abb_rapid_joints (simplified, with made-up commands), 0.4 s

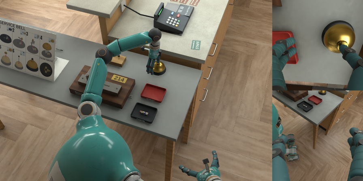R joints 5 92 81 105 -35 92 -124, 343 -323 271, 28 78 -55, 96 -26 11, 126, tips 0 -75 146, 12 74 147, -12 74 147. L joints 135 78 -89 68 -70 102 51, 591 361 84, -6 -6 -100, 86 51 -8, 92, tips 0 55 146, 12 -54 147, -12 -54 146. Torso joints 303. Base. Camera -147 -720 1520, 30 54 -79, 84 -54 -5
T_ROB_R: MoveAbsJ [5.5,91.7,80.5,105.0,-35.0,92.5,-124.0], v10, fine, tool0;
T_ROB_R: g_MoveTo 126.1;
T_ROB_R: Set_thumb [0.0,-74.9,145.6];
T_ROB_R: Set_index [11.5,73.6,146.7];
T_ROB_R: Set_middle [-11.5,73.6,146.7];
T_ROB_L: MoveAbsJ [134.8,77.6,-89.1,68.1,-70.0,101.7,51.5], v10, fine, tool0;
T_ROB_L: g_MoveTo 92.0;
T_ROB_L: Set_thumb [0.0,55.4,146.1];
T_ROB_L: Set_index [11.5,-53.9,146.6];
T_ROB_L: Set_middle [-11.5,-53.5,146.2];
Set_torso [303.1];
Set_base [0.0,0.0,0.0];

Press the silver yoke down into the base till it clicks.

T_ROB_L: MoveAbsJ [134.9,77.2,-89.0,67.1,-69.5,102.8,51.2], v10, fine, tool0;
T_ROB_L: g_MoveTo 91.1;
T_ROB_L: Set_thumb [0.0,54.2,145.2];
T_ROB_L: Set_index [11.5,-53.8,146.7];
T_ROB_L: Set_middle [-11.5,-54.2,146.3];
Set_base [-0.1,0.1,0.0];
